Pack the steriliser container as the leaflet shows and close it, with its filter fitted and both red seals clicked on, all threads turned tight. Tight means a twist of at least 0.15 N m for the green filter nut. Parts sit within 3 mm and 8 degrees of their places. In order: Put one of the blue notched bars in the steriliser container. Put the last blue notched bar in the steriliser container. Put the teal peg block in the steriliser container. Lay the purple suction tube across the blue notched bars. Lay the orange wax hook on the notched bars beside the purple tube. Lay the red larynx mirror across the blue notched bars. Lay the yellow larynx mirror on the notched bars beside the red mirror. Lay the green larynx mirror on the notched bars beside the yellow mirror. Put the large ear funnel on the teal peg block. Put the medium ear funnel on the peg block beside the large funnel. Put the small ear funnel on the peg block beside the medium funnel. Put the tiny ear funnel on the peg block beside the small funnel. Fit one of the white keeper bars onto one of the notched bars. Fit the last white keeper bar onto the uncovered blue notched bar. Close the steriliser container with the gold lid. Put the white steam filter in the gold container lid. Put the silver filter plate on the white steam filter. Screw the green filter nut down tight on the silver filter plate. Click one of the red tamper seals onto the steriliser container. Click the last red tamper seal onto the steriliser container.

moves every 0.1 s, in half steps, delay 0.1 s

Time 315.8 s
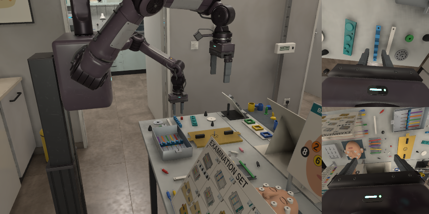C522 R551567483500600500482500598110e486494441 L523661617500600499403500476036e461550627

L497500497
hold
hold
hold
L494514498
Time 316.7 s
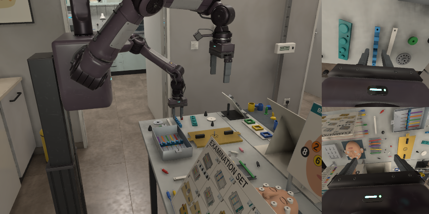C522 R551567483500600500482500598110e486494441 L522670617500600499403500477036e462555626

L499524497
L499514497
L497506497
hold
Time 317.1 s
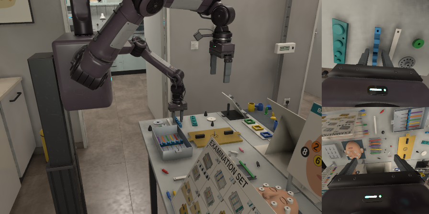C522 R551567483500600500482500598110e486494441 L522675616500600499403500477036e463558625

L498500499
L498498499502502501464
hold
L499498497501500498500
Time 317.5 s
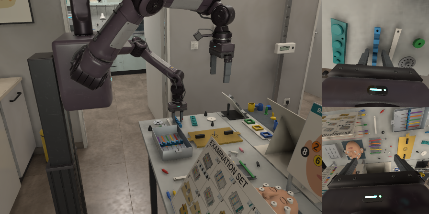C522 R551567483500600500482500598110e486494441 L522675617499600500402500478036e464558624

hold
hold
hold
hold
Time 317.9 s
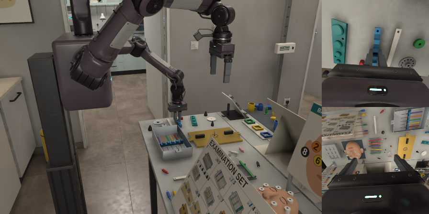C522 R551567483500600500482500598110e486494441 L522675616500600500403500478013e463558625

hold
L498466499
L499434497
L495412491
L490406483499494502500e486452514
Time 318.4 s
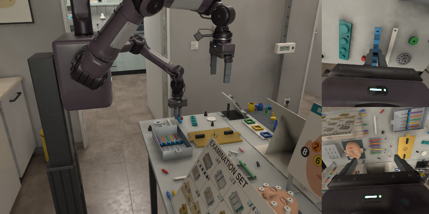C522 R551567483500600500482500598110e486494441 L522663616501600500403501478013e460552628

L482428458499464502500
L473460433501432503500
L467486416501416503500
L464494406500412500500
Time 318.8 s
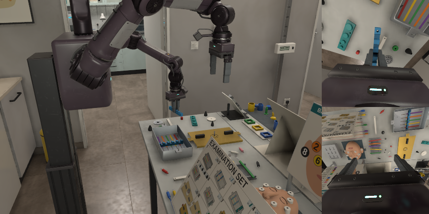C522 R551567483500600500482500598110e487494441 L517653603500600500421500439013e457549630

L462498401500410500500e514518491
L462498401500410500500e520514487
L461498403500410500500e527518481
L462498405500412500500e528524479
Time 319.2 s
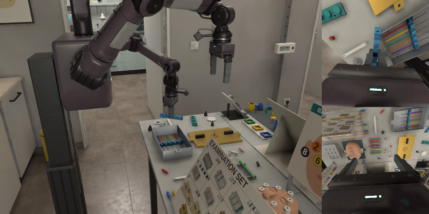C522 R551567483500600500482500598110e486494441 L509653582500600501477501403013e460553628

L469500421499426502500e529522477
L478502442497444501500e523514481
L485502466498468499500e513508488
L491506486500486500500
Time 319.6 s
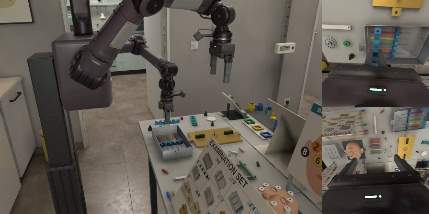C522 R551567483500600500482500598110e486494441 L504653569500600500519500402013e464556624

hold
L498500499
hold
hold
L500512500501500498500
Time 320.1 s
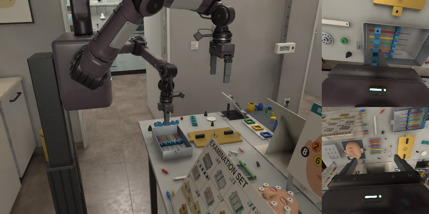C522 R551567483500600500482500598110e486494441 L504654568499600500521500402013e465557624

L499528502
L497536501501500498500
L498538499
L497532501
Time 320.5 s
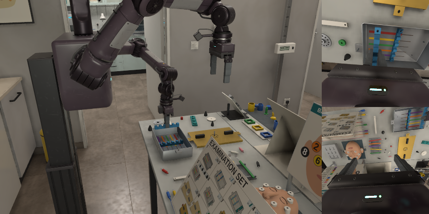C522 R551567483500600500482500598110e486494441 L504660569500600500521500402013e465560623

L496524499
L498514499
L498508499
hold
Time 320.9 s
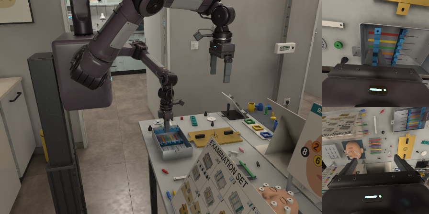C522 R551567483500600500482500598110e486494441 L504665569500600500521500402013e465562622

hold
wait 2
L496500499
L496504499
L496508499
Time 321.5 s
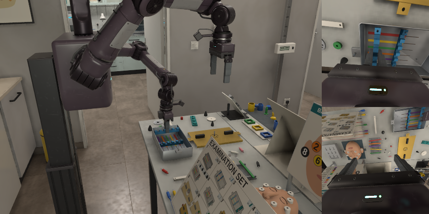C522 R551567483500600500482500598110e486494441 L504666569500600500521500402013e465563622

L498510499
L498510499
L498510499
L498510499
